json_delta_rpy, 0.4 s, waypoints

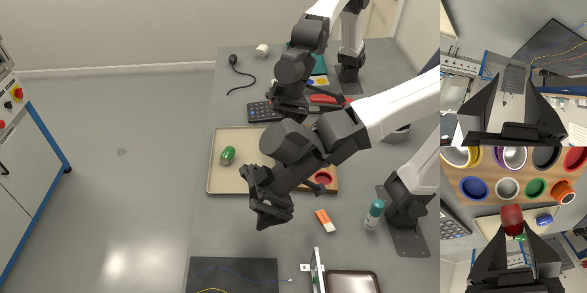R 300 65 98, 33 18 -93, -18 98 13, 36. L 398 373 118, 69 18 -70, -26 96 -1, 51. Camera 393 754 707, 12 -70 -70, -99 -7 -10

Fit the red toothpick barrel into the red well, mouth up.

{"right": {"position": {"x": -59.0, "y": 75.6, "z": 1.0}, "rotation": {"roll": -1.7, "pitch": -28.3, "yaw": 14.0}, "grip": 0.35}, "left": {"position": {"x": 0.0, "y": -0.1, "z": 0.1}}}
